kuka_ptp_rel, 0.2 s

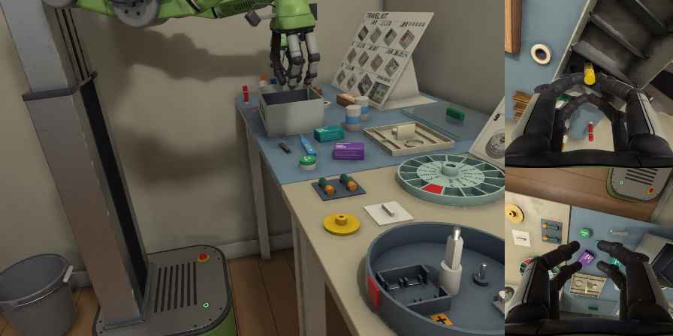R joints 22 -29 88 52 122 146 -3, 434 -340 997, 0 0 -100, -22 97 0, 24, tips 18 -20 147, 18 20 147, -18 20 147, -18 -19 146. L joints -17 -7 75 30 41 -120 83, 517 67 922, -1 1 -100, -90 -43 0, 12, tips 19 15 147, 18 -13 146, -18 -6 146, -18 5 146. Torso joints 785. Base. Camera 246 -1069 1147, 10 91 -41, 98 -16 -11

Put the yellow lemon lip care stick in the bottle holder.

R: GRIP(24.6)
L: PTP_REL {A1 0.07, A2 0.36, A3 -1.64, A4 0.06, A5 -1.03, A6 1.84, A7 -1.10}
L: GRIP(0.0)
